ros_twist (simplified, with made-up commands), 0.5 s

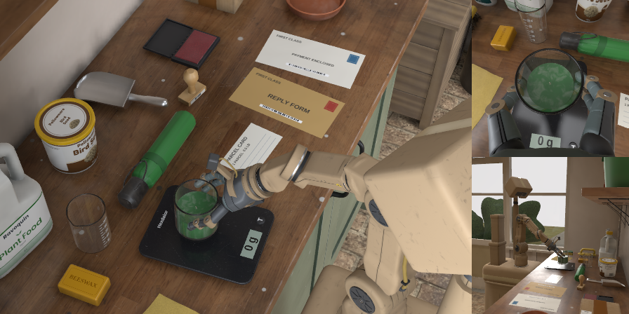R 406 -22 100, 73 22 -64, 28 -96 0, 72, tips 0 -45 122, 10 42 123, -10 42 123. Camera -20 675 1245, 28 -56 -78, -90 -44 -1

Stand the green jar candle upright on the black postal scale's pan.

twist: {linear: {x: 0.001, y: 0.001, z: -0.013}, angular: {x: 0.00, y: 0.00, z: 0.00}}
gripper: {position: 0.057}
thumb: {thumb_x: 0.000, thumb_y: 0.000, thumb_z: 0.000}
index: {index_x: 0.000, index_y: 0.000, index_z: 0.000}
middle: {middle_x: 0.000, middle_y: 0.000, middle_z: 0.000}
